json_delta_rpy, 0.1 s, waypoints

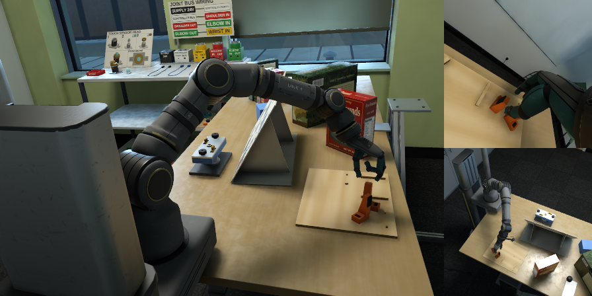R 397 -451 103, 0 0 -100, -29 -96 0, 19, tips 13 17 105, 13 62 105, 5 37 62. Base. Camera -480 -366 586, 86 30 -41, 29 -95 -9

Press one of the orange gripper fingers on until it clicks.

{"arm": {"position": {"x": -0.7, "y": -2.6, "z": -11.0}, "grip": 0.25, "thumb": {"thumb_x": 0.1, "thumb_y": -0.4, "thumb_z": 0.0}, "index": {"index_x": 0.5, "index_y": -0.3, "index_z": -0.5}, "middle": {"middle_x": 0.5, "middle_y": 0.1, "middle_z": 0.2}}, "base": {"forward": 0.1, "left": -0.1, "turn_left": 0.0}}
